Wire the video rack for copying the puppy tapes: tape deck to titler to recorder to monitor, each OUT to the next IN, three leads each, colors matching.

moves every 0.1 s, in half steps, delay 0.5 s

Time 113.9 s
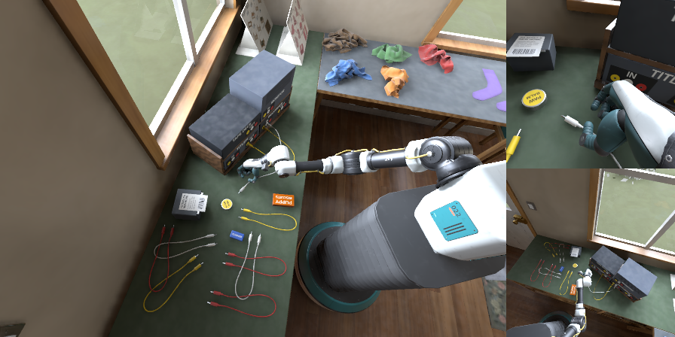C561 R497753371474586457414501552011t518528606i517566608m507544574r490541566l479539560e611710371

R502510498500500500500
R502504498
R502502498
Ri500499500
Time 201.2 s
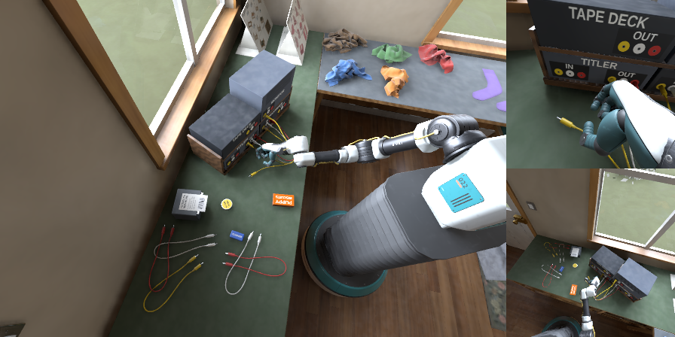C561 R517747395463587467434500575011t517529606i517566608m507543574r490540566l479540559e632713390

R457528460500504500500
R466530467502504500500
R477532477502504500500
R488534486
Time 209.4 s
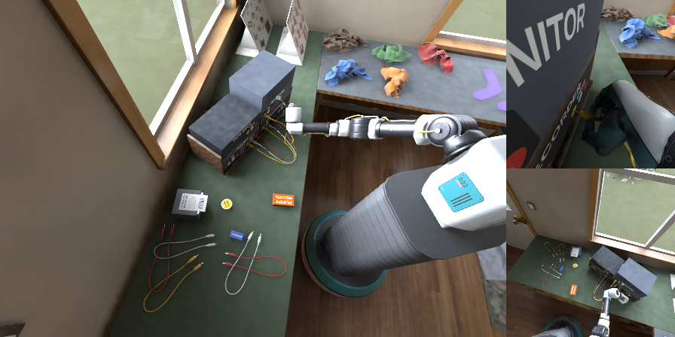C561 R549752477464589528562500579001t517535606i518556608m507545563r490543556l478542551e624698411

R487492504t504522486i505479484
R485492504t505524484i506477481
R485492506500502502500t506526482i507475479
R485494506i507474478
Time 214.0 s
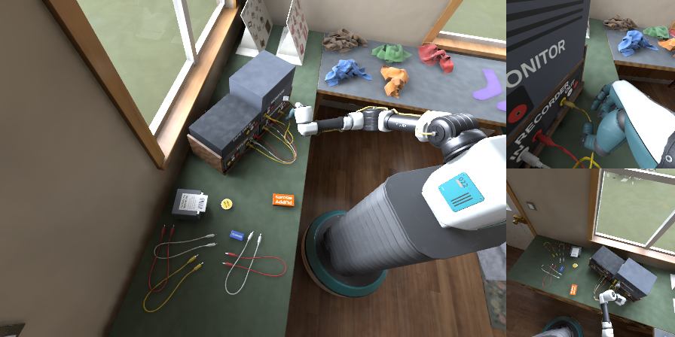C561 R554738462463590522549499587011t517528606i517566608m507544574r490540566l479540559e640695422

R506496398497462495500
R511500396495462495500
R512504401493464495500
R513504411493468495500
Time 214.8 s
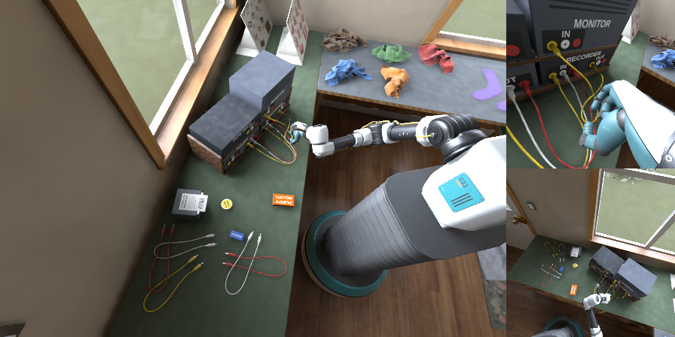C561 R553736420467594499497500600011t517528606i517566608m507544574r490540566l479540559e649709407

R501498492
hold
hold
hold
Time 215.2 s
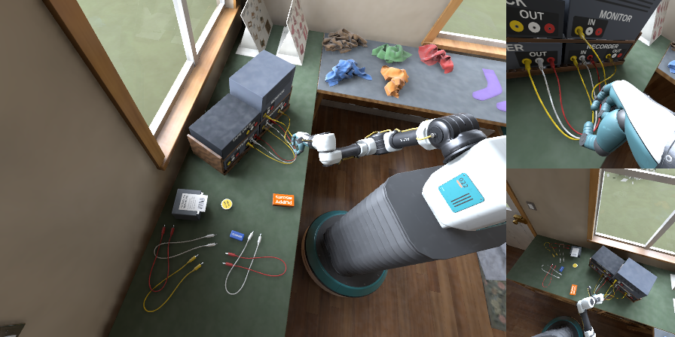C561 R555737408470595491482503598011t517528606i517566608m507544574r490540566l479540559e651712401

hold
hold
R498498498
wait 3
B501501501
B505508505
B511520512
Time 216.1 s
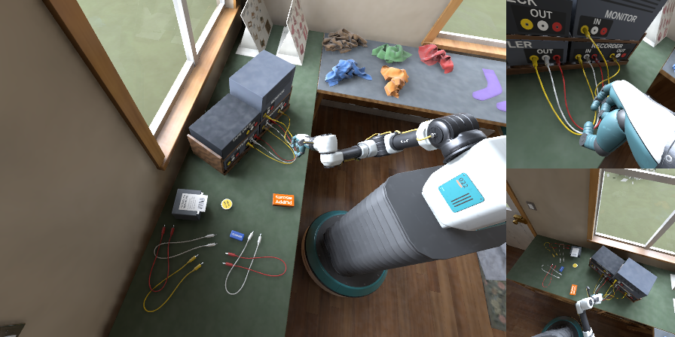C561 R555737406470595490479504598011t517528606i517566608m507544574r490540566l479540559e651713400

B517533519
B523543526
B527551530
B530556533
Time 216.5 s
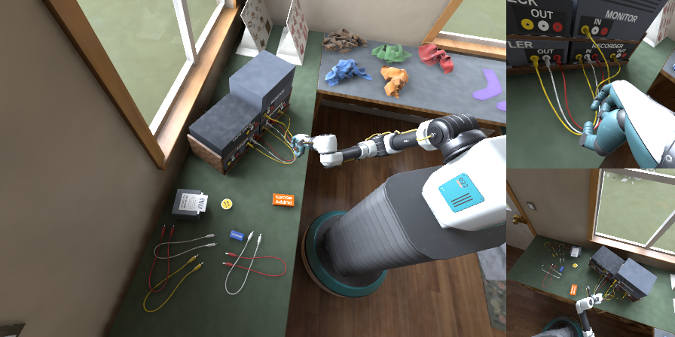C561 R555737405470595490479504598011t517528606i517566608m507544574r490540566l479540559e651713399

B530557534
B529555534
B526550530
B522542525
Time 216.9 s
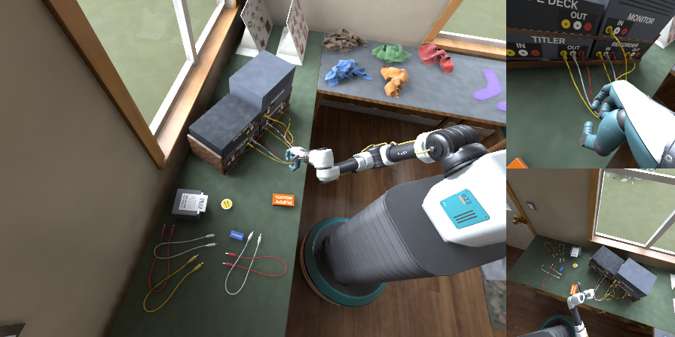C561 R546737382471595488473504596011t517528606i517566608m507544574r490540566l479540559e643714384

B517532519
B510519512
hold
R502498505
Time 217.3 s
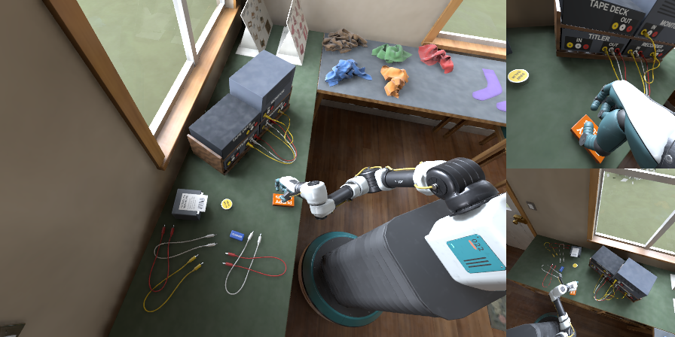C561 R533737344472595486464504593011t517528606i517566608m507544574r490540566l479540559e630713357

hold
hold
hold
hold
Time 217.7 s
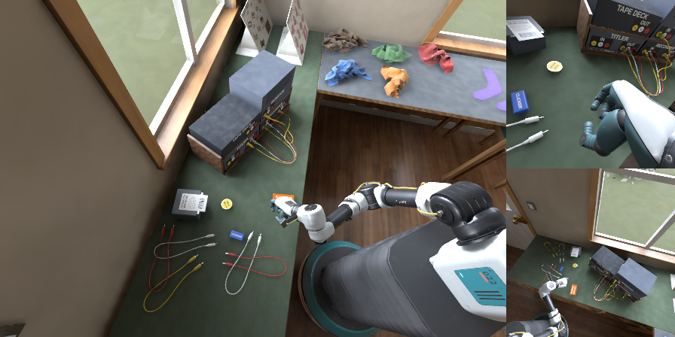C561 R528737324473595485460503591011t517528606i517566608m507544574r490540566l479540559e624713340

hold
hold
hold
hold
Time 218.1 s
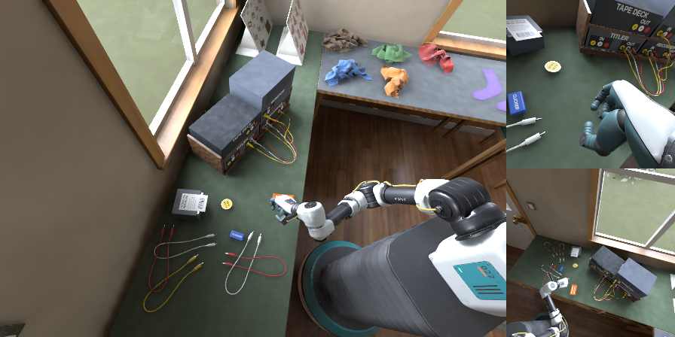C561 R529737327473595484460504591011t517528606i517566608m507544574r490540566l479540559e624713340

hold
R487498489502494501500
R473500480502486501500
R454498469502478501500
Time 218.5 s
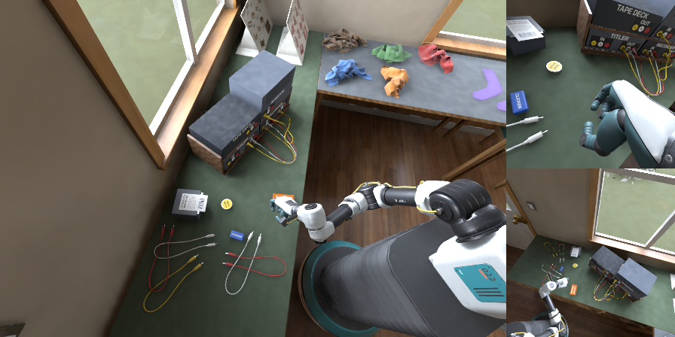C561 R529737326473595484460504591011t517528606i517566608m507544574r490540566l479540559e624713339

R443498463504472501500
R438510459504470501500
R444528461503472503500
R465544473503482503500
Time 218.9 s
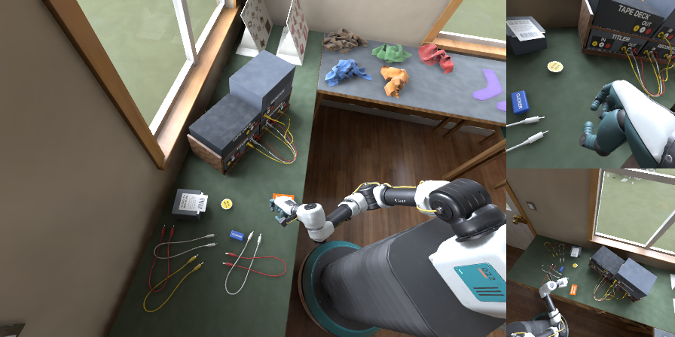C561 R527737325473595484458503591011t517528606i517566608m507544574r490540566l479540559e624714339

R484550486
R499544496
R503532499
R503516499
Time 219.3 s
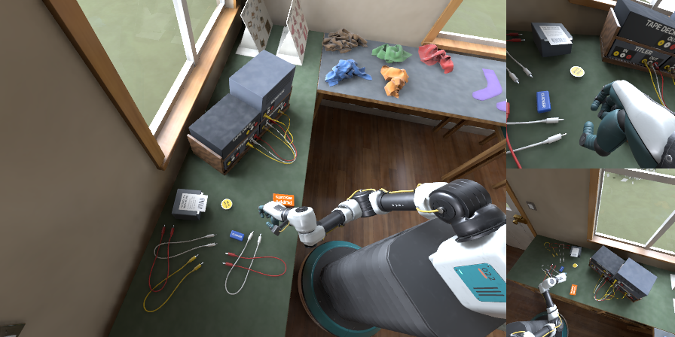C561 R517739318476595481442501582011t517528606i517566608m507544574r490540566l479540559e618715332

R503504499500500500500
hold
hold
hold
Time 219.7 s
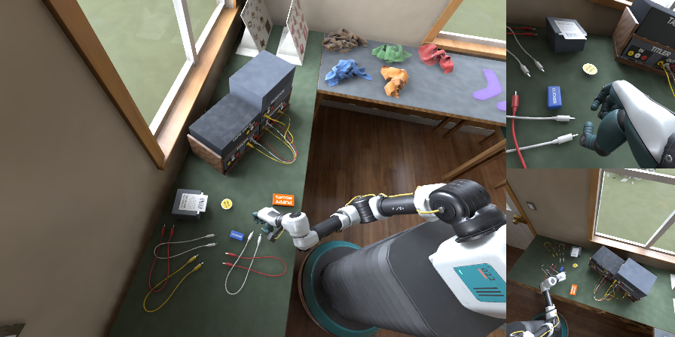C561 R513748316476595481438500578011t517528606i517566608m507544574r490540566l479540559e617717326

R478508479
R457520461500498500500
R447530453
R459532462
R473534475
R485536484
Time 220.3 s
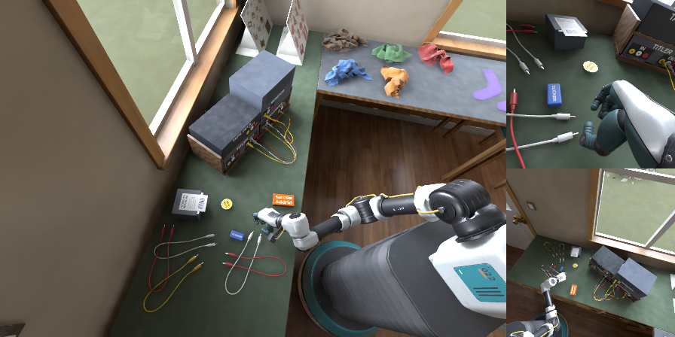C561 R513749316476595481438500578011t517528606i517566608m507544574r490540566l479540559e618717326

R494534494
R499530496
R501522498500498500500
R503516499
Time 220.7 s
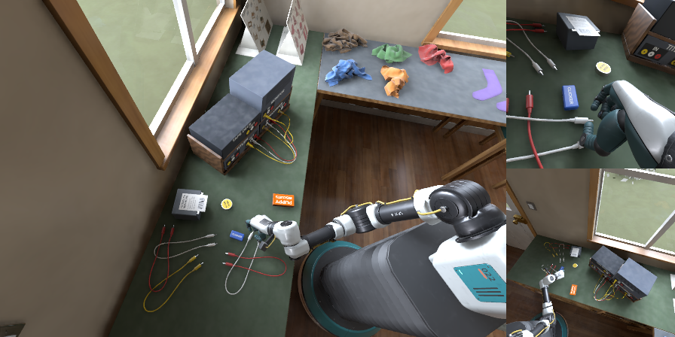C561 R505755309476595481437500578011t517528606i517566608m507544574r490540566l479540559e611717315

R502510501
R503506499
R503502499
hold
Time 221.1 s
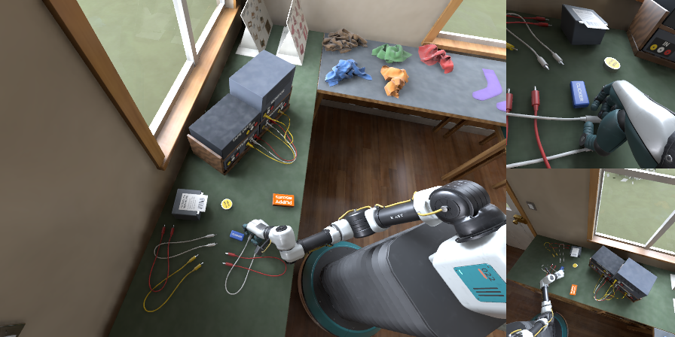C561 R503762307476595481437500578011t517528606i517566608m507544574r490540566l479540559e610717311

Rm499500501
Rt500500501
hold
Rt500504500i500495500m500500501
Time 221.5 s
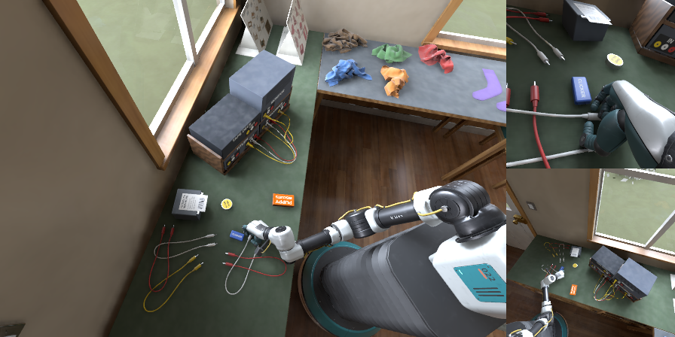C561 R503765307477595480436500577011t517528606i517566608m507544574r490540566l479540559e610717311

Rt500505500
hold
Ri501495500
Ri501495500
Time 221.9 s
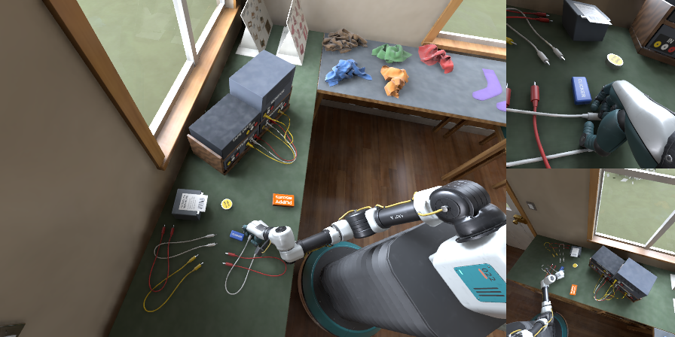C561 R503765307476595480436500577011t517529606i518566608m506543574r490540566l479540559e610717311

Rt500498500i501495500
Rt500500499i500498498
Rt501507496i501493495m500500497r500500497l500500498
Rt502514493i502489492
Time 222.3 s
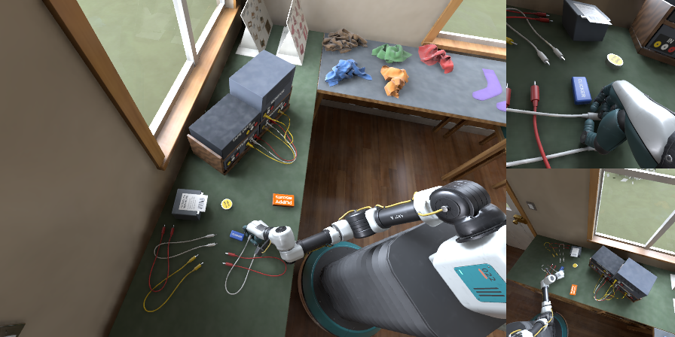C561 R503765307476595480436500577005t517533606i518562608m506543574r490540566l479540559e610717311

Rt502514493i502489493m500500497r500500497l501500497
Rt501512495i502489496m500500497r500500497
Rt500507497i501493498m500500497l501501498
Rt500506498i501495499m500500497r500500497l500500498
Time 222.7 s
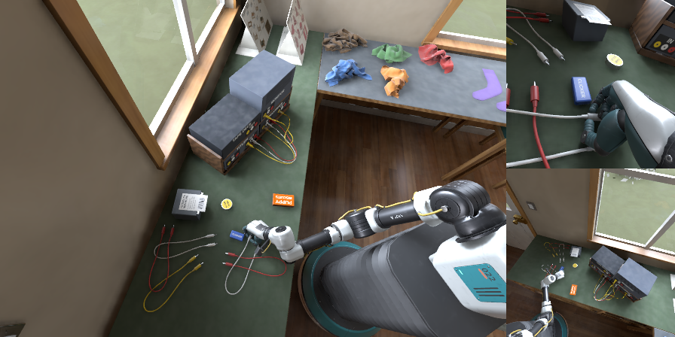C561 R503765307476595480436500577003t517532606i519558608m506543574r490540566l479540559e610717311

Rt500508496i501493497m500500497r500500497l500500498
Rt501510495i502492496m500500497l500500498
Rt501512494i502490494m500500497r500501497l500501498
R502494501500492500500t501513493i502488494l500501498
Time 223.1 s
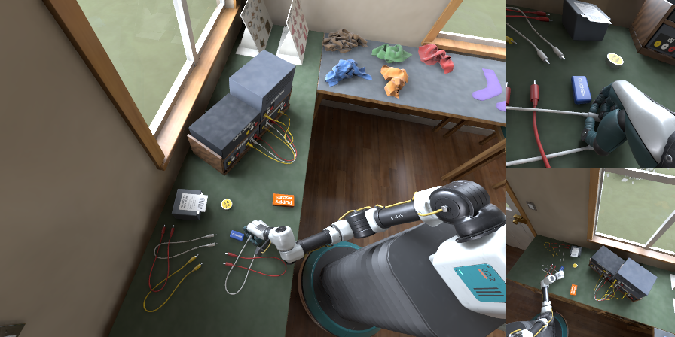C561 R503765307477595480436500577000t518535605i519557606m506543570r490540562l479540556e610717311

R501488503499482502500t501514492i502488493m500501498r499501498
R502482507499470502500t500512493i501489494r499501499l500501499
R505476508500464500500t500507496i499494497r499501499l500501499
R507472511500458500500t500505497i501496498m500501499r500501499
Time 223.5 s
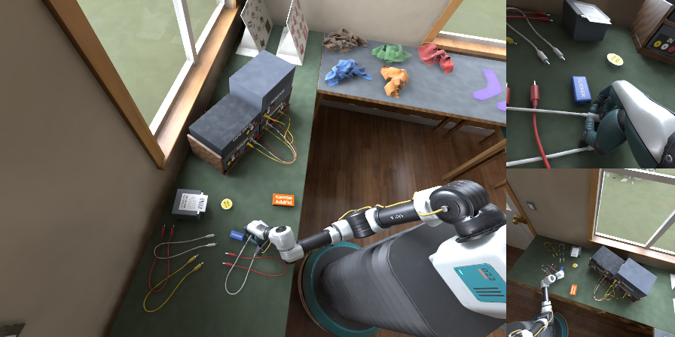C561 R503765307477595480436500577000t518535606i519557607m506543566r491540559l479540553e610717311

R507472511500458500500r500501499
R507474511500458500500r500501499
R508476513500458500500
R507476515499458502500
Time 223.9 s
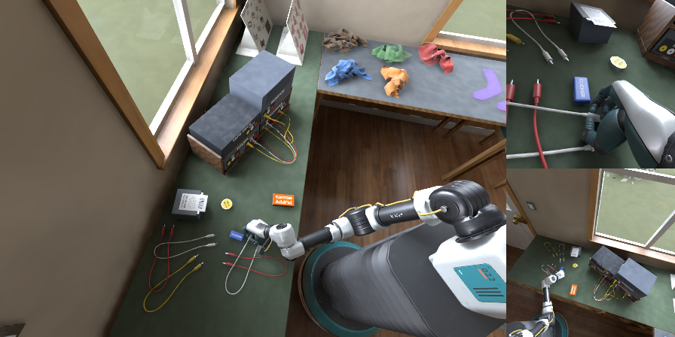C561 R503764307478595478429500570000t518535606i519556607m506544563r490541557l479541552e611717315

R509480516500458500500
R508482518500458500500
R510484519500458500500
R510486519500458500500t500506497i501494497
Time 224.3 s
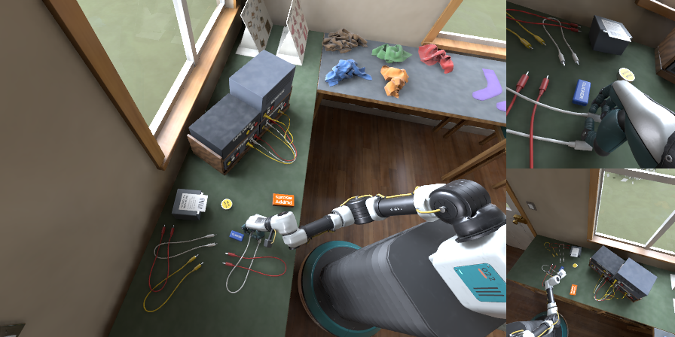C561 R504759309485595473413500549001t518535606i519557607m506545562r490542556l478542551e613715326

R512488519500456500500
R512492521500458500500
R513494524500458500500
R513496522500458500500i501495498
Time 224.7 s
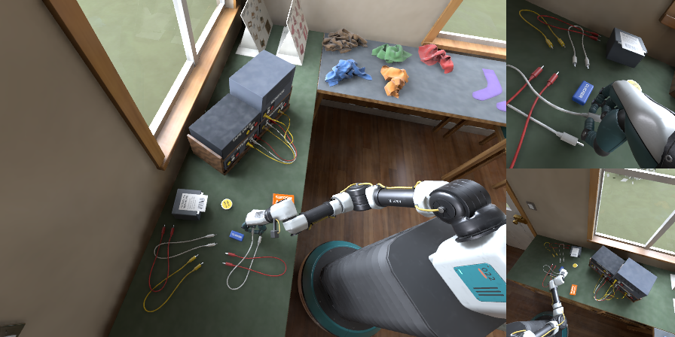C561 R506756312493595470403500522001t518535606i519557607m506545562r490543556l478542551e613711338

R512498521500458500500
R512502519500458500500
R510506519500458500500
R511508517500458500500t500507497i501493497
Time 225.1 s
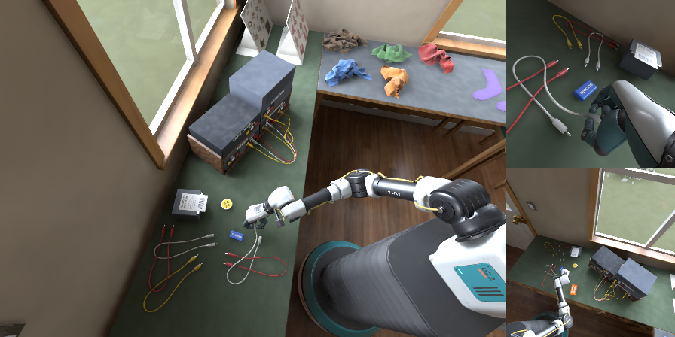C561 R508754316502595470400500494001t518535606i519557607m506545562r490543556l478542551e611704349

R509510516500458500500
R510512514500456500500
R508516513500456500500
R507518511500456500500
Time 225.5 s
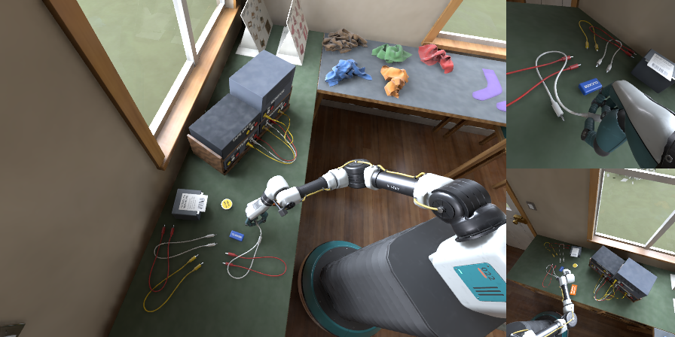C561 R510755321510595471405500468001t518535606i519557608m506545562r490543556l478542551e607697356

R505518508500458500500
R506514506500464500500
R508512503500470500500
R506508502502478501500
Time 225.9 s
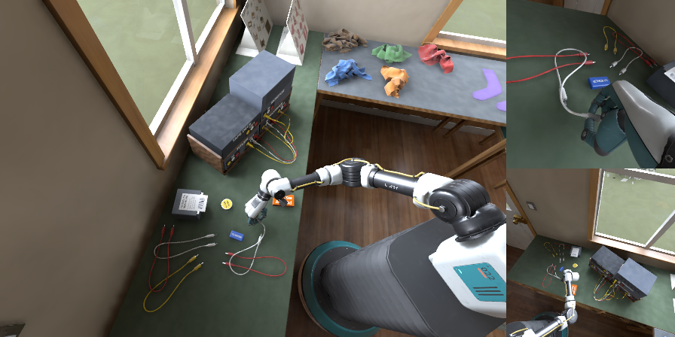C561 R512757324517595475418500443001t518535606i519557608m506545562r490543556l478542551e601695354

R504506501502484501500
R504500501500490500500
hold
hold
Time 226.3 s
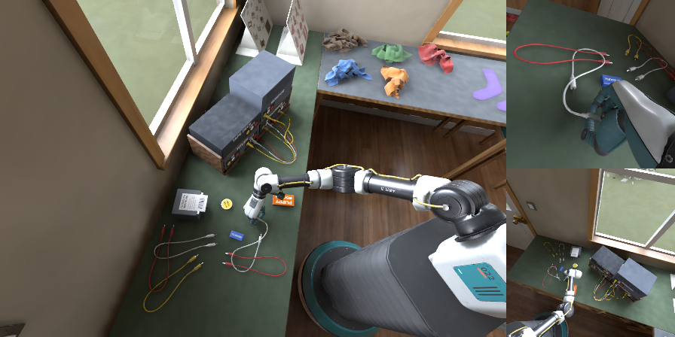C561 R513761327524595480436500423001t518535606i519557608m506545562r490543556l478542551e592694347

hold
R503496499
Rt500506498i500495498
Rt500502499i500498499
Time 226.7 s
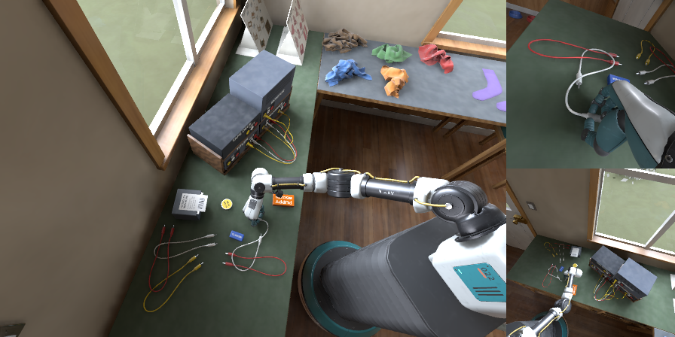C561 R514763327526595483446500416001t518535606i519557608m506545562r490543556l478542551e586693342

Rt500499500i500501500
Rt500497500i500503500
Rt500495500i500505500
Rt499493501i499508499m500499505r500500503l500498504
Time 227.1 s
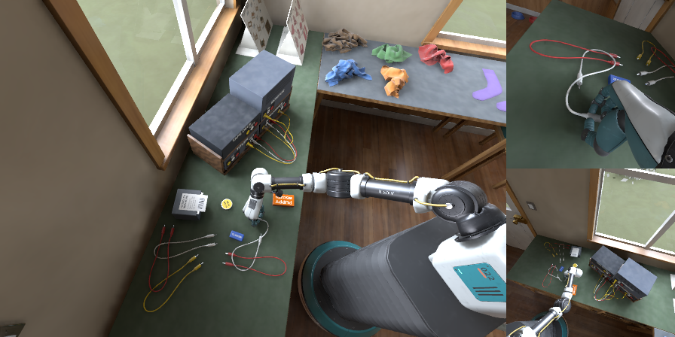C561 R514763327526595483447499415001t518535606i519557608m506545562r490543556l478542551e586693341

Rt499495500i499506500m500498507r500499503l500499503
Rt499499500m500499508r500498507l501498506
Rm500500506r500499503l500500503
Rm500500505l500500503
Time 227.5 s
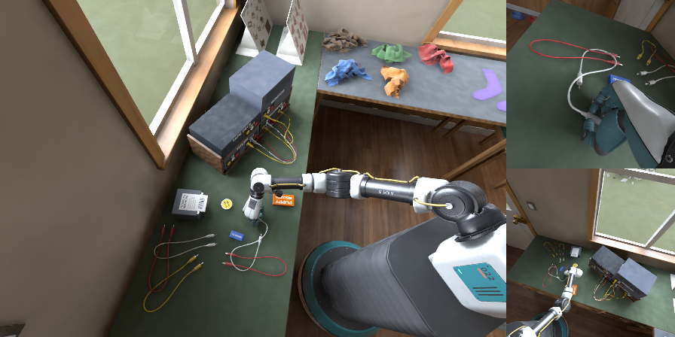C561 R514763327526595483447499416005t518532606i519559608m506545562r490543556l478542551e586693341

Rr500500502l500500502
R503492499
R503488499
R504476499r500500502l501500501
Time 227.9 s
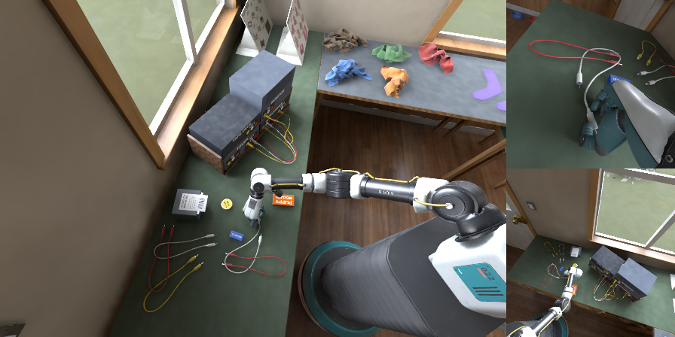C561 R514763327526595483447499416013t517527607i518566608m506543569r490541560l478540555e586693341

R504462499502502501500r500500502
R502434501503508499500
R497416503505516498500r500499501l500499501
R497432503506528494500
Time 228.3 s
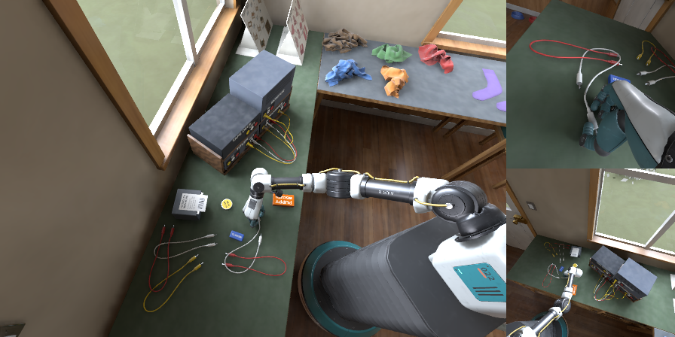C561 R514763327526595483446499416012t517528607i518566608m506543574r490541563l478540558e586693341

R495466502507538492500
R494494500505542493500
R492504499504544495500
R492506499504544495500
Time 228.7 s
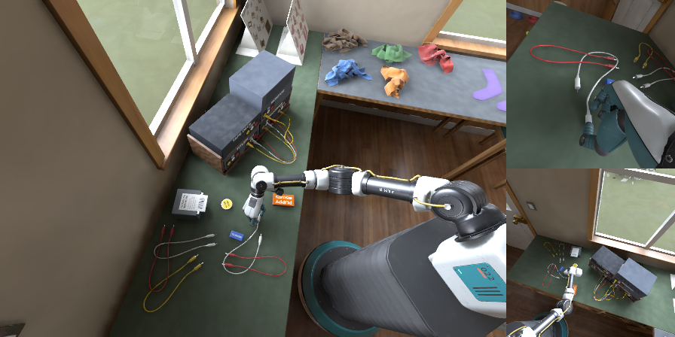C561 R514757327526595483445500416012t517528607i518566608m506543574r490541565l479540559e589692346

R492506499503544497500
R492506497501544498500
R495506496500544500500
R495504496498544499500
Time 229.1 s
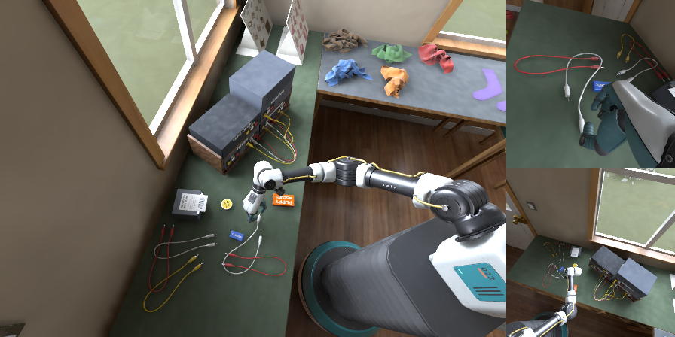C561 R512749328526595482429506430012t517528607i518566608m506543574r490540566l478539560e595690354

R495504496497544501500
R498502495497544501500
R500502494497544501500
R499500496497544501500
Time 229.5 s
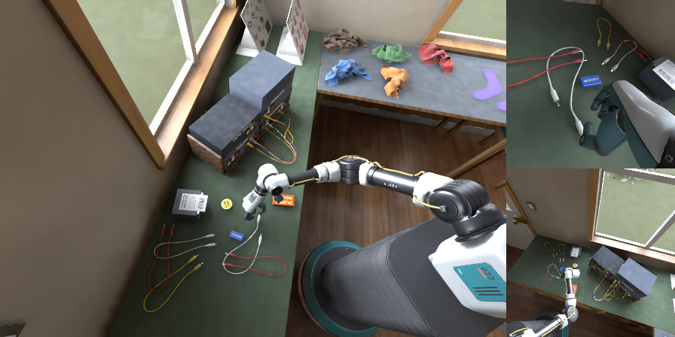C561 R510751328522595477412509454012t517528607i518566608m506543574r490540566l478539560e600692356

R501500496499544504500
R501498496499544502500
R503496497499544502500
R503496499499544502500
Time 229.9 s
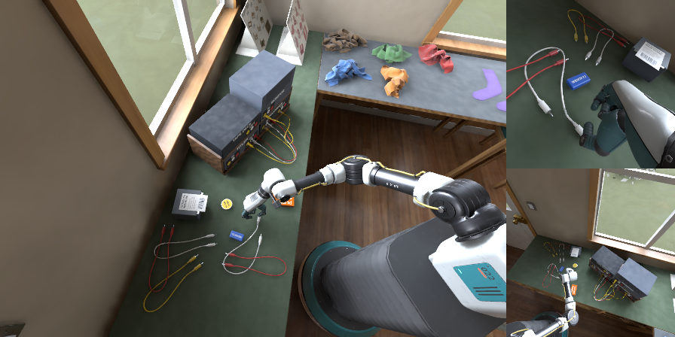C561 R509752327514594470402509481012t517528607i518566608m506543574r490540566l478539560e605694358

R502496501499544502500
R502498501499546502500
R502496501500544500500
R504496501502544501500
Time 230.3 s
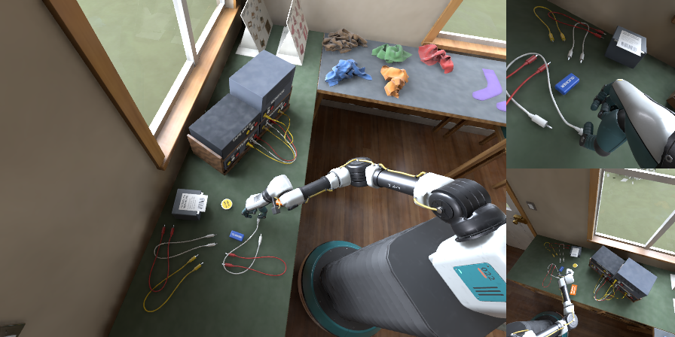C561 R508752327504594466401507510012t517528607i518566608m506543574r490540566l478539560e610698357

R503494503501544503500
R504496501499544502500
R504494501499544502500
R506492502499544502500
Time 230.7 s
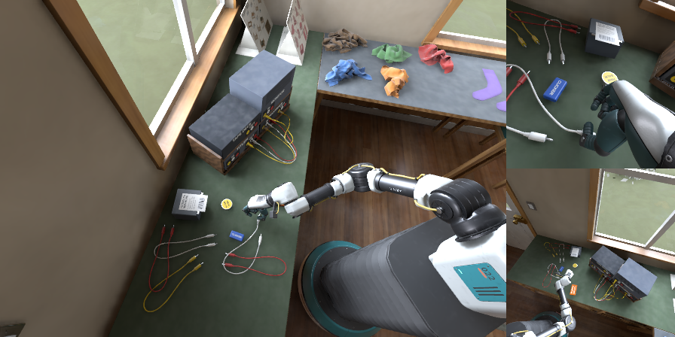C561 R508752327493594466408507538012t517528607i518566608m506543574r490540566l478539560e614703353

R508492503501544504500
R508490501501542504500
R511490500501542504500
R511488498501544504500
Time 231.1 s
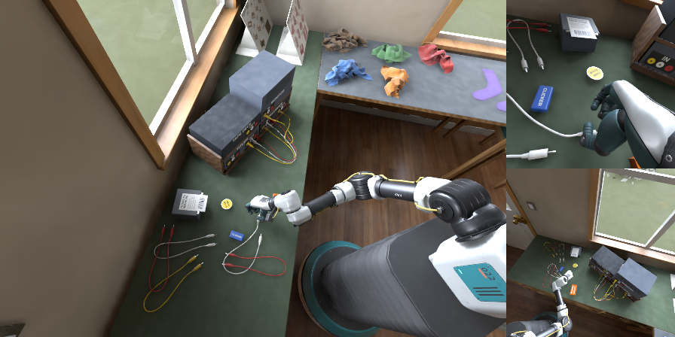C561 R508752328481594470425506566012t517528607i518566608m506543574r490540566l478539560e615709344

R513488498500544506500
R514486497500544506500
R517486495500544506500
R518484492502544507500
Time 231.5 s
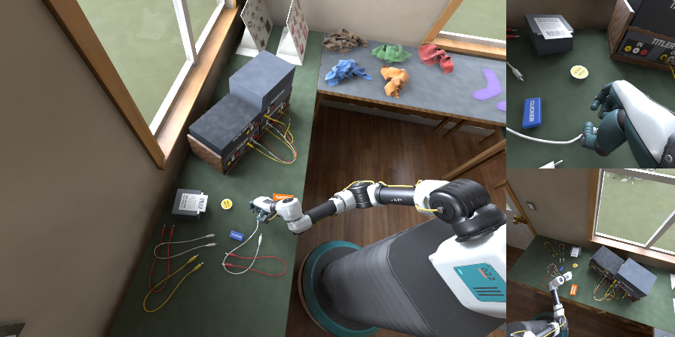C561 R509751329472593476444505583012t517528607i518566608m506543574r490540566l478539560e615712338

R520482492501544509500
R523480489501542509500
R526480488503542510500
R527480484504542508500
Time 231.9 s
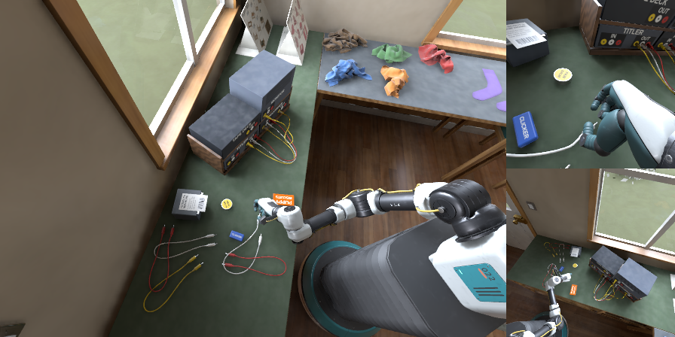C561 R511749329463592485470503595012t517528607i518566608m506543574r490540566l478539560e615715330

R528480482504544508500
R531482479504544508500
R533488478504542508500
R531506479503534503500
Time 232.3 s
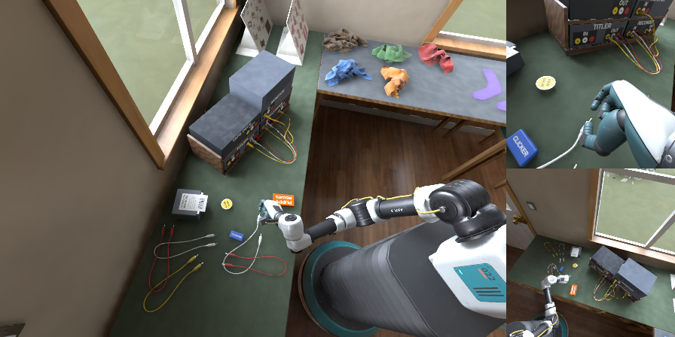C561 R514746328456590497498502600012t517528607i518566608m506543574r490540566l478539560e613717321

R526526482503524499500
R517538489501512498500
R508536495
R504522499
